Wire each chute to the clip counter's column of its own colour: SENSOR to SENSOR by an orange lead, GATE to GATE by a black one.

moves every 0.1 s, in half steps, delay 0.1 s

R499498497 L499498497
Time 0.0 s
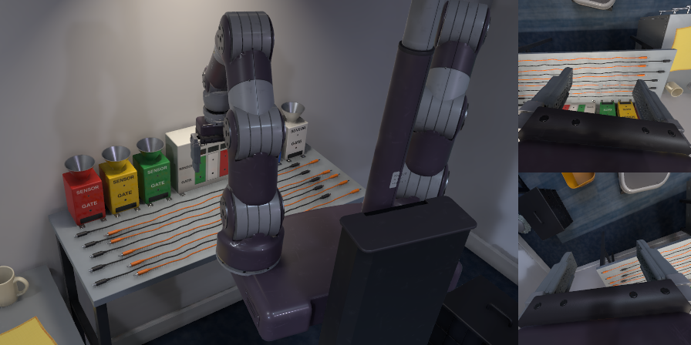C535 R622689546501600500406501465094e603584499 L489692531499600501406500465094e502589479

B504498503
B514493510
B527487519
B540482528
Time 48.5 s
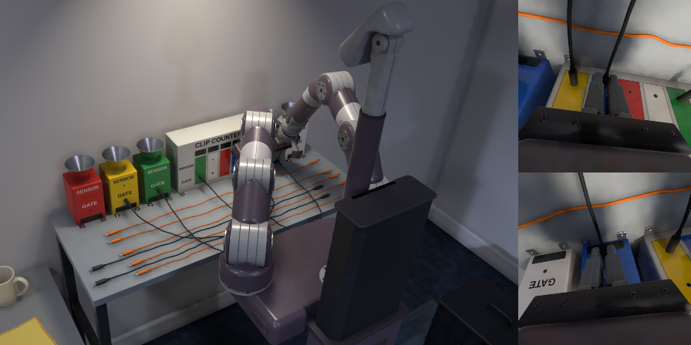C535 R537766659478591534416500446011e567665594 L505766639477591535416500446011e515680558

L502498496
hold
hold
R501496494500498500510 L502498496500500500510
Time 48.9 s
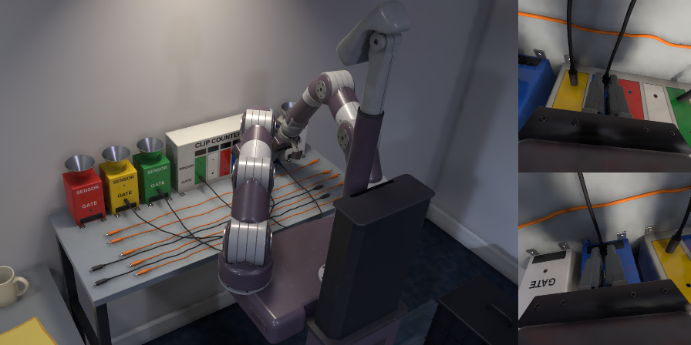C535 R537766659477591535416500447011e568664593 L505766639477591536416500446011e515679558

hold
R502496496
hold
R503484493498504499500 L501484492498498499500
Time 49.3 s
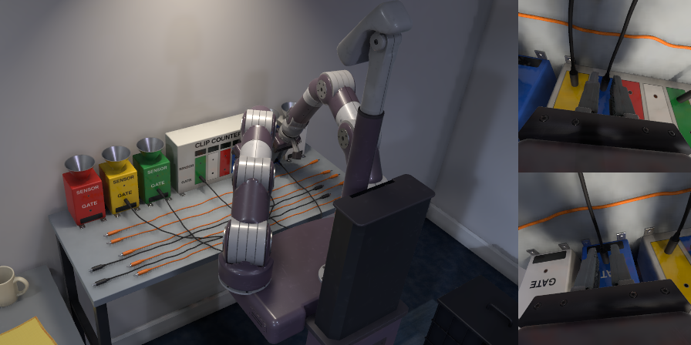C535 R537766658477591535416500446021e568664593 L505766639477591535416500446021e515679558

R508454482495510496500 L510456483495490496500
R517440468495518496500 L507440459495482496500
R528448458495528498500 L490446430495474496500
R535462452495532498500 L472462406495468496500
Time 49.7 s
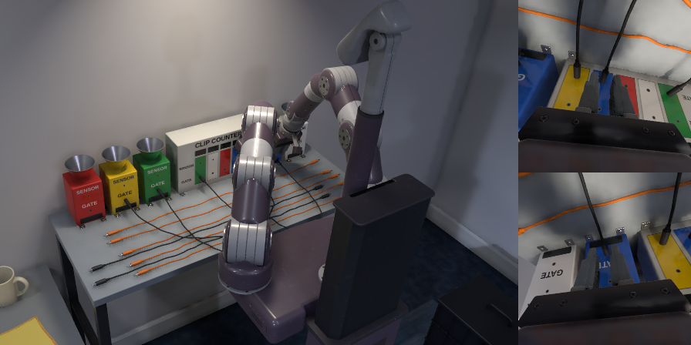C535 R539759655481592535412500452021e569658588 L506759635476592532420500440021e516674555

R539474452495530498500 L461474397495468498500
R539482452495528498500 L455482394495470498500
R541486453495528498500 L453486395495472498500
R540488454495528498500 L451488395495472496500
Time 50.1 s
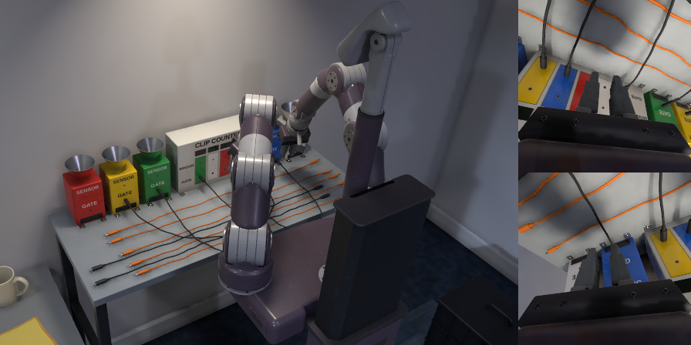C535 R547753645489593535404499472021e572651580 L499753615473593524435501424021e513660544

R540488454495526498500 L449488394495472496500
R539490456496526498500 L449490394496472498500
R538490460496528498500 L446492395496472498500
R535492461496528498500 L445492398496472498500
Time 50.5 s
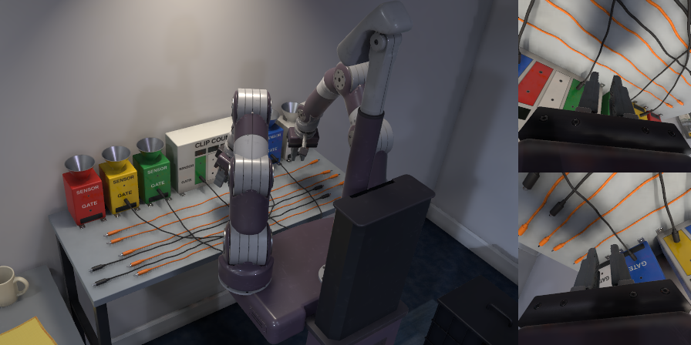C535 R555751636496594533400499491021e575647573 L489751594471594517451501413021e508651531

R533492465498528499500 L439492401496472498500
R533494471498528499500 L435494405498472499500
R531496475498528499500 L433496409497470501500
R528498477499528497500 L430498412497470501500
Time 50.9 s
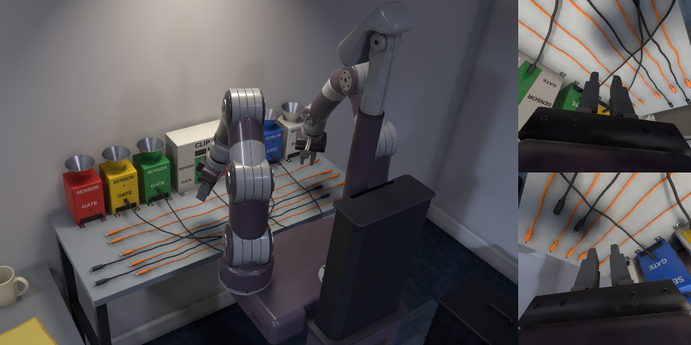C535 R562750629503595532401499512021e578645568 L476749574470595511469501405021e504646520

R526498481501528498500 L425498414499470502500
R522498486501530498500 L419500416499470502500
R520502489501530498500 L417502421498468504500
R517504497503530499500 L414504428498468505500
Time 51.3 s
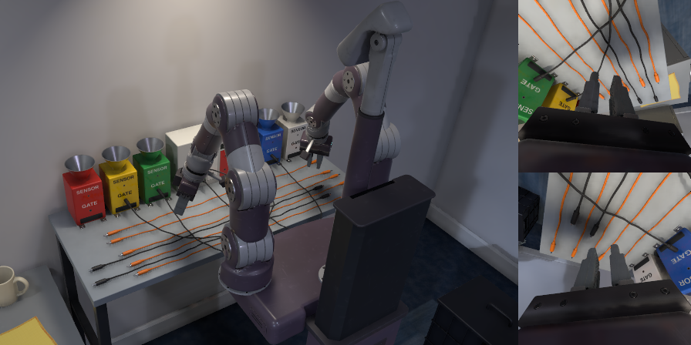C535 R568750625510595530406500533021e579644565 L460750556469595504490501401021e499644512

R514506502503530497500 L410504431498468505500
R513506506503530497500 L409506435498468505500
R510508507503530497500 L404508440499468506500
R509512509504530495500 L404512441497468507500
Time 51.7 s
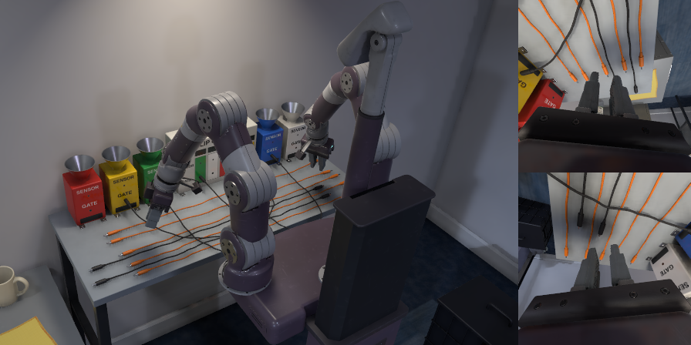C535 R571751626518594529415500553021e578646567 L442751542467594496513500401021e491645510

R508516510504532495500 L405516442497468507500
R509524509504532495500 L409524444497466507500
R509532509504534495500 L412532447497464507500
R507538508504532495500 L429540457497468507500
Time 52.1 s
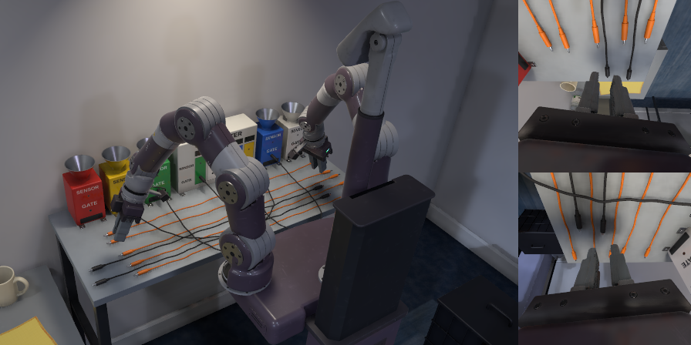C535 R573755628527593526430501571021e575650572 L422755530466593487536500407021e479650510

R506542505503526497500 L453546472497472507500
R504534502503518499500 L476536485498480505500
R503516499503508499500 L492516494
hold
